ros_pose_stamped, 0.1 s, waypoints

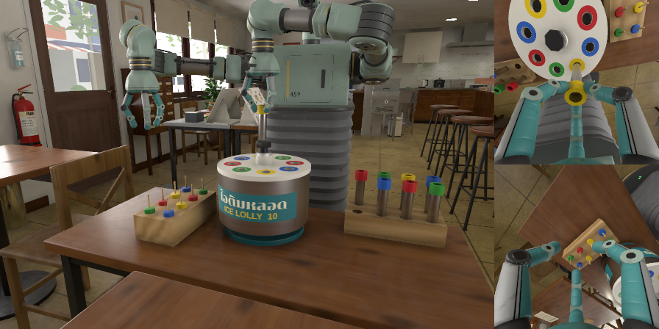R 439 -439 1008, 0 1 -100, -16 99 1, 56, tips 0 -36 147, 31 18 147, -31 18 147. L 358 -105 1051, 0 0 -100, 23 -97 0, 25, tips 0 20 146, 19 -10 146, -17 -10 146. Base. Camera 1276 108 1129, -93 -26 -25, -27 96 -1
right_pose: {position: {x: 0.4392, y: -0.4394, z: 1.0080}, orientation: {x: -0.081, y: 0.997, z: 0.003, w: 0.002}}
right_gripper: {position: 0.0560}
right_thumb: {thumb_x: 0.0000, thumb_y: -0.0360, thumb_z: 0.1466}
right_index: {index_x: 0.0315, index_y: 0.0177, index_z: 0.1465}
right_middle: {middle_x: -0.0312, middle_y: 0.0178, middle_z: 0.1467}
left_pose: {position: {x: 0.3584, y: -0.1053, z: 1.0512}, orientation: {x: 0.994, y: 0.113, z: 0.000, w: 0.001}}
left_gripper: {position: 0.0254}
left_thumb: {thumb_x: 0.0000, thumb_y: 0.0204, thumb_z: 0.1457}
left_index: {index_x: 0.0189, index_y: -0.0103, index_z: 0.1459}
left_middle: {middle_x: -0.0173, middle_y: -0.0103, middle_z: 0.1458}
base: {forward: 0.0000, left: 0.0000, turn_left: 0.000}

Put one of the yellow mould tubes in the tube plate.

right_pose: {position: {x: 0.4390, y: -0.4393, z: 1.0086}, orientation: {x: -0.081, y: 0.997, z: 0.000, w: -0.002}}
right_gripper: {position: 0.0561}
right_thumb: {thumb_x: 0.0000, thumb_y: -0.0356, thumb_z: 0.1459}
right_index: {index_x: 0.0309, index_y: 0.0169, index_z: 0.1459}
right_middle: {middle_x: -0.0304, middle_y: 0.0181, middle_z: 0.1462}
left_pose: {position: {x: 0.3584, y: -0.1053, z: 0.9812}, orientation: {x: 0.994, y: 0.114, z: 0.000, w: 0.001}}
left_gripper: {position: 0.0116}
left_thumb: {thumb_x: 0.0000, thumb_y: 0.0074, thumb_z: 0.1399}
left_index: {index_x: -0.0001, index_y: 0.0004, index_z: 0.1360}
left_middle: {middle_x: 0.0014, middle_y: -0.0027, middle_z: 0.1367}
base: {forward: 0.0006, left: 0.0002, turn_left: 0.000}
